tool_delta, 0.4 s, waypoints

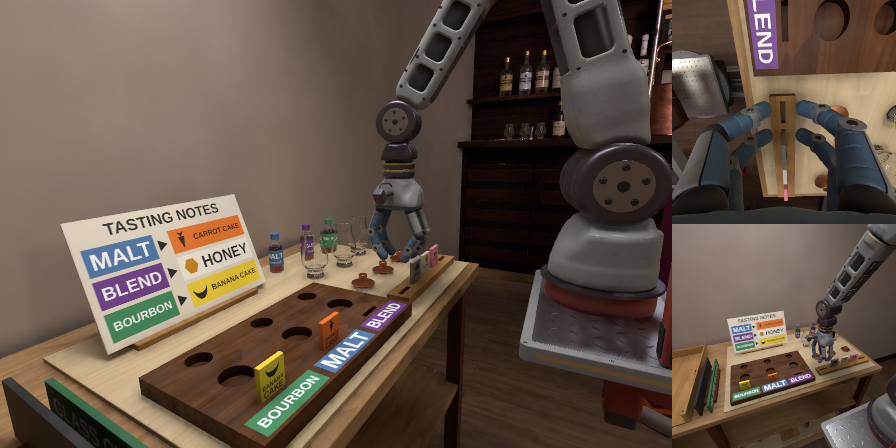R 117 219 728, -1 100 -1, -84 0 55, 27, tips 18 -21 146, 18 22 146, -18 22 146, -18 -22 146. Base. Camera 336, -1 21 98, 100 3 0

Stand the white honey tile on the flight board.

R349498497500499499501t500500500i500500500m500500500r500500500
